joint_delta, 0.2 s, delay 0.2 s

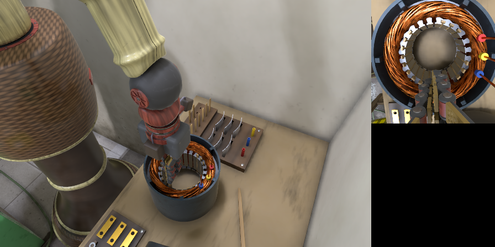R joints 51 26 45 87 1 23 84, 368 -407 155, 0 0 -100, 69 -72 0, 0. Torso joints 391. Camera 335 -710 684, 16 63 -76, 95 -29 -4

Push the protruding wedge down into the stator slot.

R501530510483507479492501
